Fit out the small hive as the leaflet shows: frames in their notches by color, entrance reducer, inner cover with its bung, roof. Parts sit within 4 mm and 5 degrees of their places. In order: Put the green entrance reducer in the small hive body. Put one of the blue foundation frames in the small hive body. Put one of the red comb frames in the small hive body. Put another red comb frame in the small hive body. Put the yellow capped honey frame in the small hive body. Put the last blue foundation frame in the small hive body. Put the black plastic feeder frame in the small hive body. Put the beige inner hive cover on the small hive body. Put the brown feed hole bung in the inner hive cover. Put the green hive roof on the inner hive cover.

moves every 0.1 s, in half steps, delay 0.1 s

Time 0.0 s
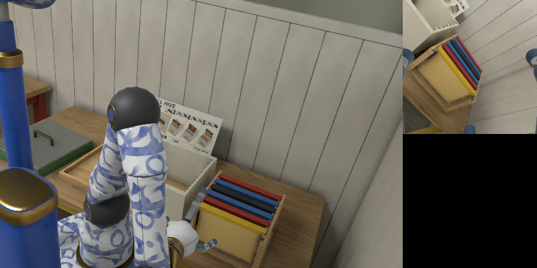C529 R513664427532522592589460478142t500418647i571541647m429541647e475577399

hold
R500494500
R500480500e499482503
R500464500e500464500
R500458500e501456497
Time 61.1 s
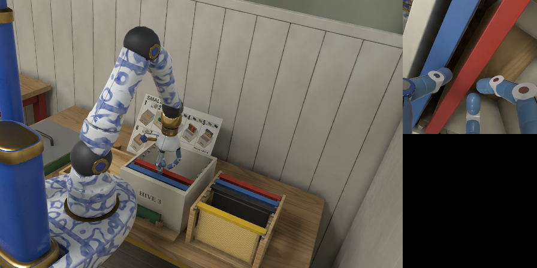C529 R487693526499600498542502591029t500465648i511512643m489512643e462568480

R549466498509500490500t500507499i509501503m491502503
R575482498513500484500t500508499i509501503m490501503
R595492496517500478500i507501502m493501502
R608496495518500475500m495500501
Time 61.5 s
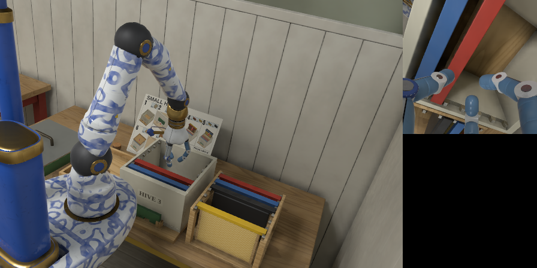C529 R500686526508600506541491591033t500472647i519512645m481513645e462567475

R610496494517500478500
R608498495513500480500
R604500497508500484500i501500501
R604502497501500493500
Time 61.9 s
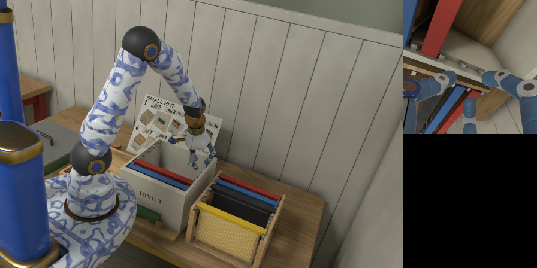C529 R523686525522596517539476589036t500473647i522513646m477513646e469569475

R606504496495500504500
R607508498490500513500
R610508499485500517500
R612510500484500519500
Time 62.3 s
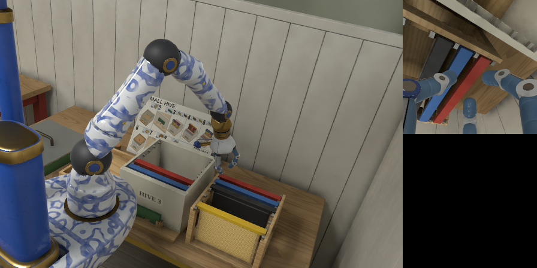C529 R546687525516598512540483590037t500473647i523513647m477513646e487580478

R605512499485500521500
R585520498488502518500
R561528497491502510500
R532536500495500504500
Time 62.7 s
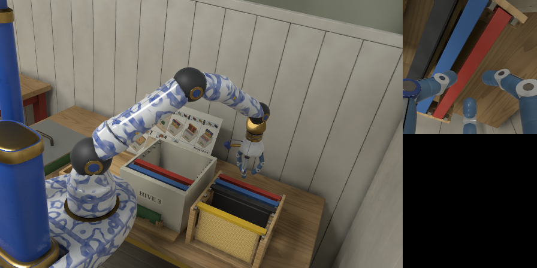C529 R565689524502600502541498591037t500473647i523513647m477513646e501595482

R512536502
R503522501
hold
hold
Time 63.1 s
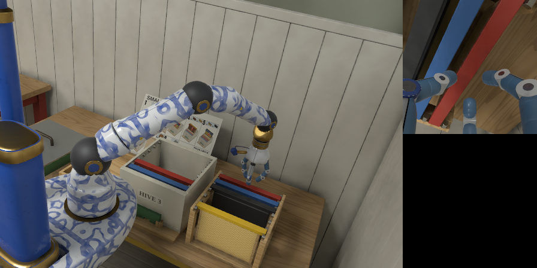C529 R569696524500600500541501591037t500473647i523513647m477513646e506603485

hold
hold
hold
hold
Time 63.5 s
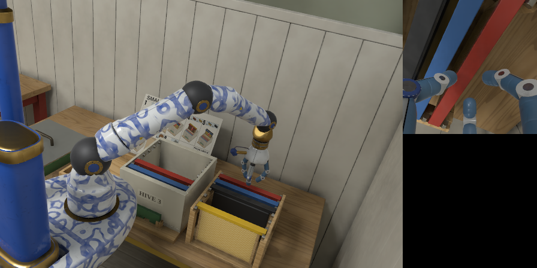C529 R569696524500600500541500591037t500473647i523513647m477513646e506603485

hold
hold
R502512499
R504524499
R504534499
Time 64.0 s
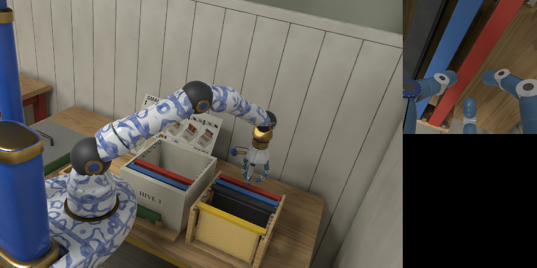C529 R569698524500600500541500591037t500473647i523513647m477513646e506604485

R502536499
R500528500
R500516500
hold
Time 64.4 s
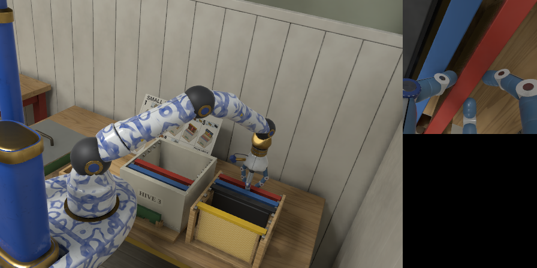C529 R570704524500600500541500591036t500474647i523513647m477513646e508607486

hold
Rt500499500i497498499m501499500
Ri495497499m503498500
Ri495497500
Ri501500500m504498500
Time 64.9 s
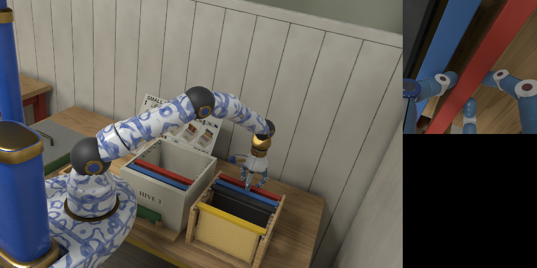C529 R570704524500600499541501591033t500475646i520512647m479512646e508607486

Ri502500500m504498500
hold
Ri501500500m504497500
Rt500503499i493496497m505496497
Rt500508497i487492494m511493494
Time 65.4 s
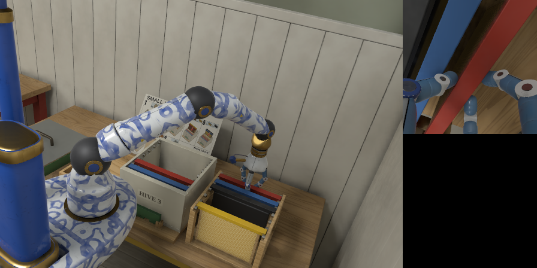C529 R570704524500600499541500591032t500475646i521512647m482512647e508607486

Rt500513495i483490492m515490491
R499502498
Rt500513495i492491495m508491495
Rt500512496i493491496m507491496
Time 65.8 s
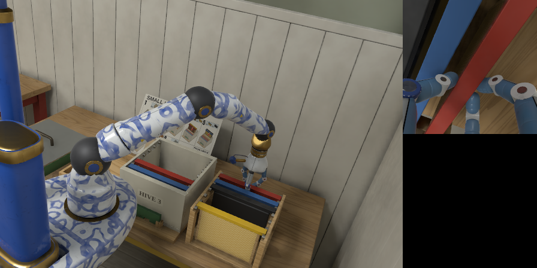C529 R570705524500600500541500591019t500476646i510511643m491511643e508607486

hold
hold
R500492500
R500478500
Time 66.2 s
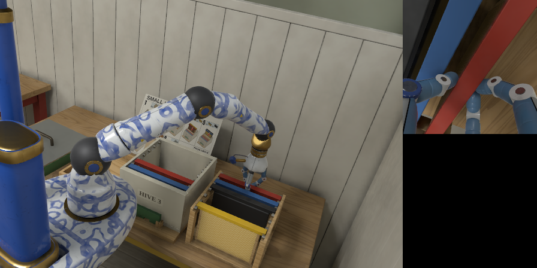C529 R570705524500600499541501591018t500476646i509510643m492510643e508607486

R500462500502500499500
R500446500
R500420500
R500400500
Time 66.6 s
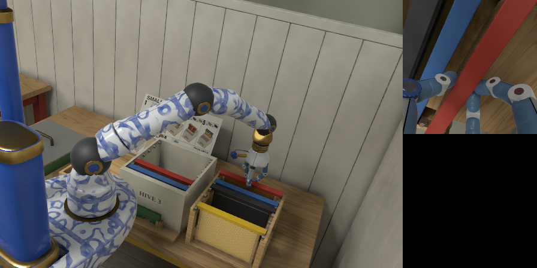C529 R570697524500600500541500591017t500475647i508510643m493510643e506604485

R499392498t500514494i497493496m503492496
R500388500
R498390501
R494392502
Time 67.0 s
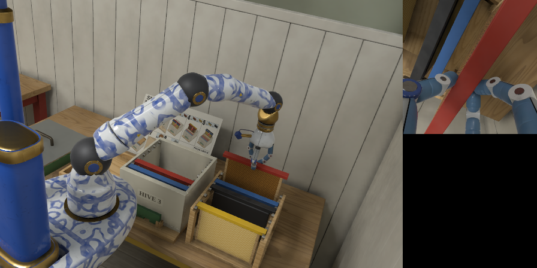C529 R570671524501600500541499591017t500475646i508510642m493510642e501595483

R482410503
R462434507
R435460511
R413482514
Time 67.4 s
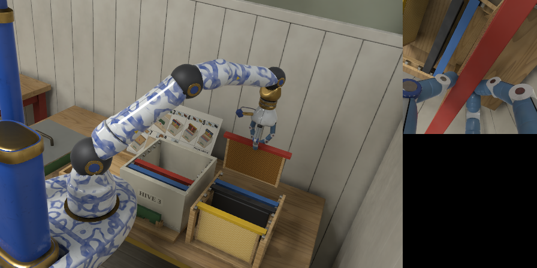C529 R564654525501600500541499591017t500475646i508510642m493510642e493586481

R396492516
R390498516
R390502516
R391502518i498492498
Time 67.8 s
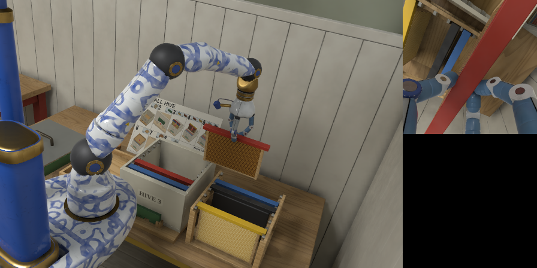C529 R544653528501600500541499591017t500475646i508510642m493510642e481576479

R391500518499500503500
R391500518
R393502517
R390502516i497492497m502491497
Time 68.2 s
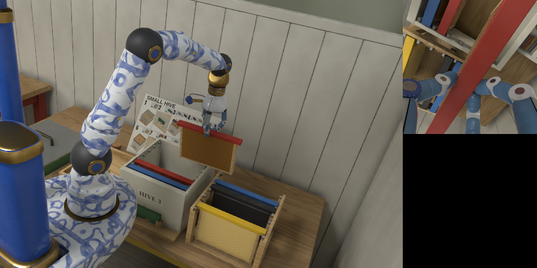C529 R517654532501600500542499591017t500475646i508510643m493510642e463567475

R395500517
R403500516
R427500512
R455500507
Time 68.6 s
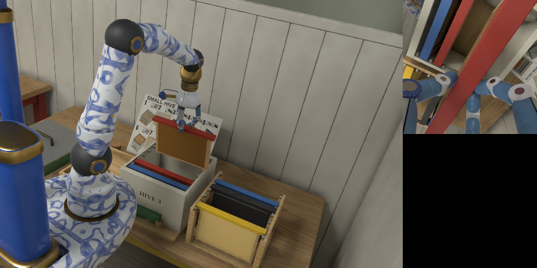C529 R498655535501600500541499591017t500475646i508510643m493510642e454564472

R480500504
hold
R500498500
hold
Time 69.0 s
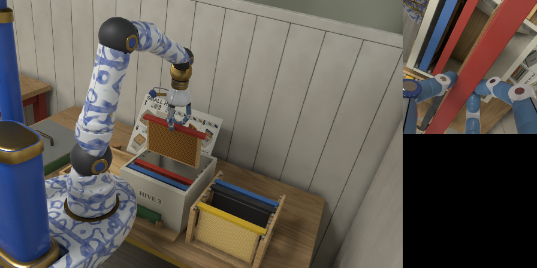C529 R491655536501600500542500591017t500475646i508509643m493510642e452564471

hold
hold
R499508496499500503500
R496518495498500505500
R497530497
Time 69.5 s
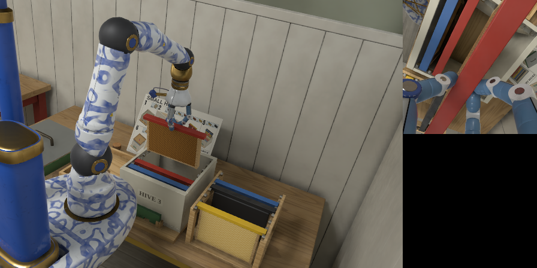C529 R491656535500600500542500591017t500475646i508509643m493510642e452564471

R499540498
R499552498
R499568498i498492498m501491498e531512518
R500580500
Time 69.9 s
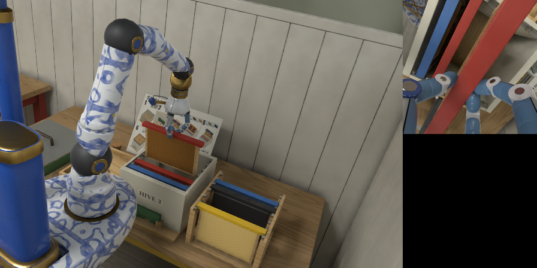C529 R491667535498600499541502591017t500475646i508509643m493510642e458566475

R500584500500500500500
R499586498t500513495i496493496m505492496
R499582498
R500562500
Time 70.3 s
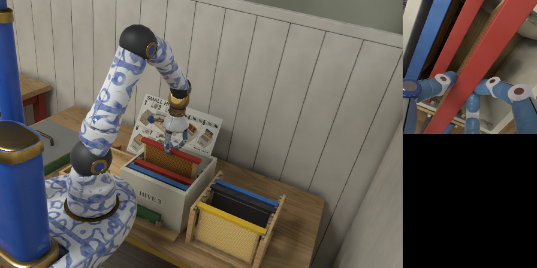C529 R491686535498600498541503591017t500475647i508509643m492509643e466570482

R499540498
R499518498
R500504500
hold
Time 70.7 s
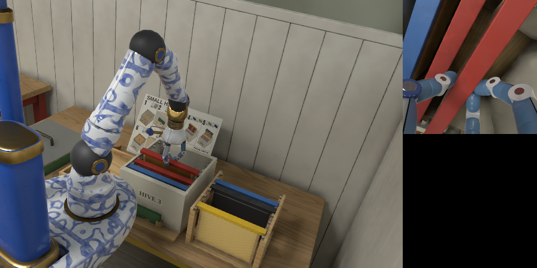C529 R491694535498600498541502591017t500475647i508509642m493509643e469572485

hold
R498504501
R498512501499498498500
R500520500
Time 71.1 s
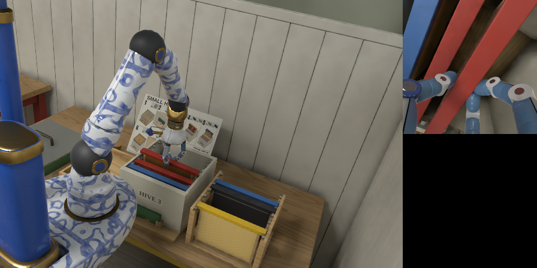C529 R491694535498600499541502591017t500475647i508509642m493509643e469572485

R500522500
R500522500
R499522498
R499514498
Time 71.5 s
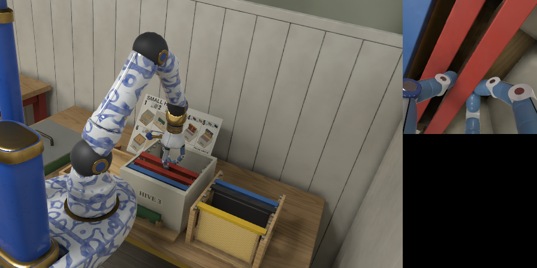C529 R491699535499600498540502591017t500475647i508509642m493509643e471574488

hold
hold
R500502500t500512495i497495497m503495497
Rt500506498i504499501m496499501
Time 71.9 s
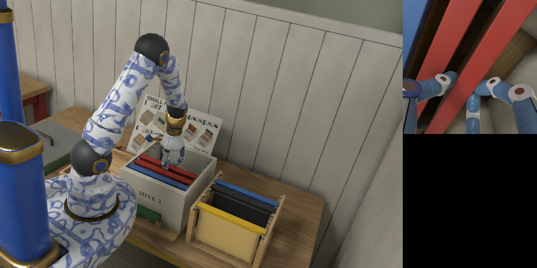C529 R491701535499600498541502591017t500475646i508510642m493510642e471575489

Rt500500499i512503503m487504503
Rt500498500i514505504m485505504
Rt500497501i515504504m485504504
Rt500497501i511502502m490501502
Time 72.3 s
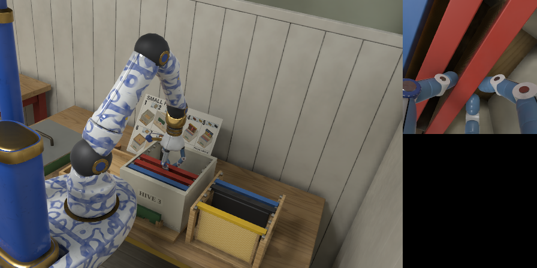C529 R491701535499600498541502591031t500475646i518514645m481514646e471575489

Rt500497501i504500501m496500501
Rt500497501i500499500m500499500
R499500498t500496501
R499498498
hold
Rt500496501
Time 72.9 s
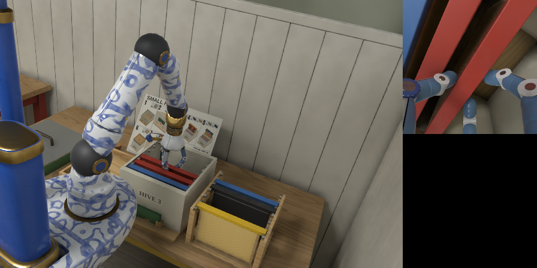C529 R491701535499600498540502591038t500474646i524514647m476514647e471575489

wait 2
R499488498t500496501
R499474498i499499500
R500452500
R505438496501500497500t500501500
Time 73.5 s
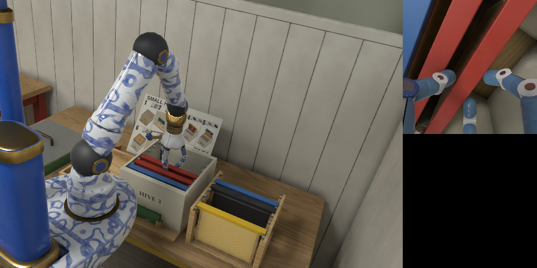C529 R491697535499600498540502591040t500470647i524514647m476514647e469573486

R517444482504500494500t500503500
R532464468507502491500
R553482449511500485500
R567492432513500480500
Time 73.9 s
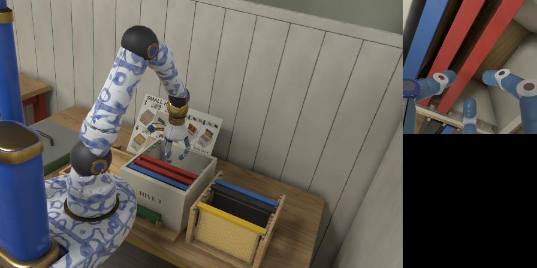C529 R495687531503600502541497591038t500472647i523513647m476514647e464568479

R575494424514500477500
R575496424514500477500
R575498424510500481500
R574500427505500485500
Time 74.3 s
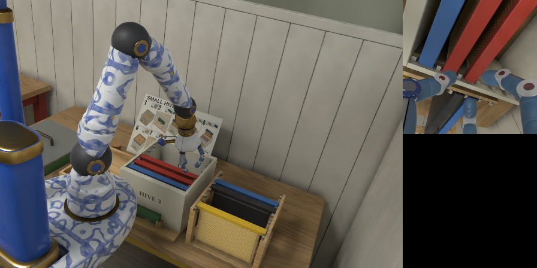C529 R512686514520597514539479590038t500473647i523513647m476514647e460565468

R575502429498502494500
R575504429491502506500
R577506428488502513500
R578508427488500518500
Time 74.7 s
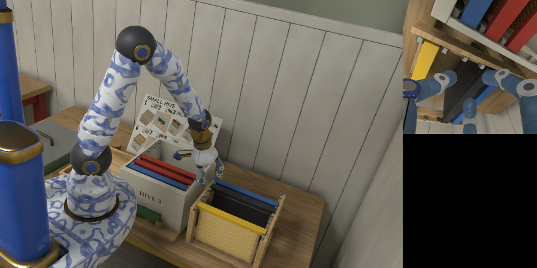C529 R529686499520597511539481590038t500473647i523513647m476514647e469567464

R578510427487500520500
R576512431487502522500
R559520444490502517500
R542528459492500512500
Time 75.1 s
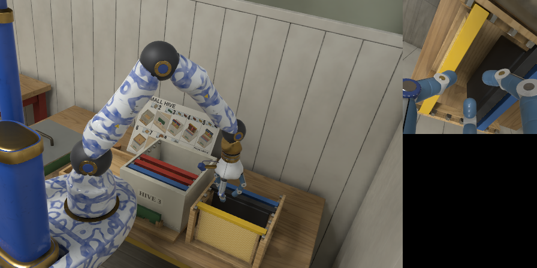C529 R545689483504600503541496591038t500473647i523513647m476514647e485575461

R524534479
R510536494498500501500
R502522499
R498508501
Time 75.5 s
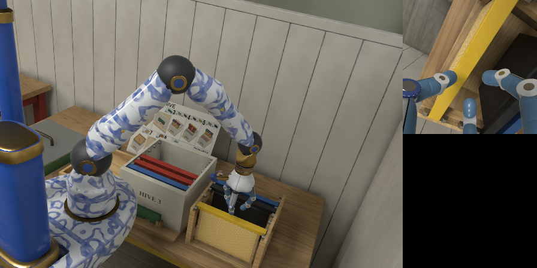C529 R550696479500600500541500591038t500473647i523513647m476514647e491580461

hold
hold
R499508498
R499518496
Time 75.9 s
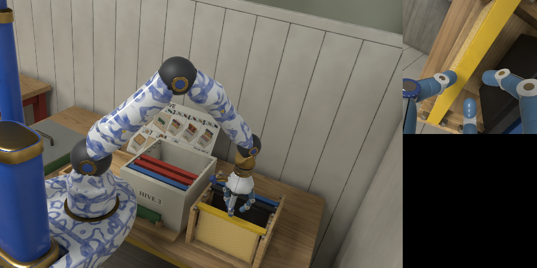C529 R549696479500600500541500591038t500473647i523513647m476514647e492580461

R499522496
R497522497e512510493
R497522499
R500522500
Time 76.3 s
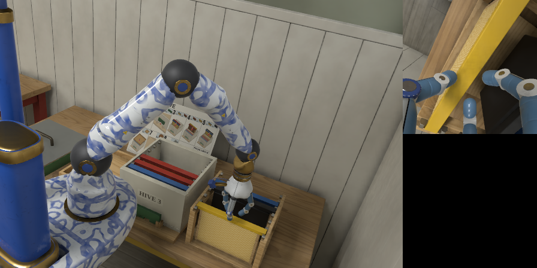C529 R549701478500600500541500591038t500473647i523513647m476514647e494582461

R500520500
R500514500t500501499
hold
R500502500
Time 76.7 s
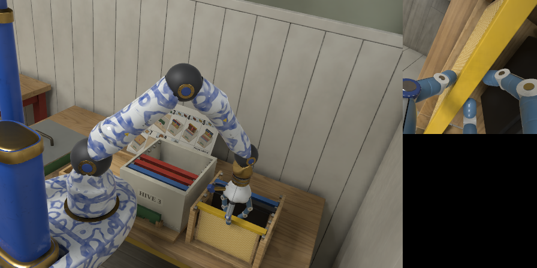C529 R549705478500600500541500591038t500473647i523513647m476514647e496584461

Ri497499500m503498500
Ri495498500m505497500
Ri495498500
Ri495497500m505497500
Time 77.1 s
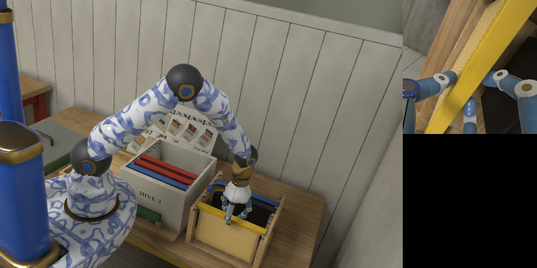C529 R549705478500600500541500591033t500473646i520512647m479512647e496584461

Rt500504499i495497498m505497498
Rt500513496i485491492m515491492
Rt500522490i477486484m524486484
Rt500524488i477484483m523484483
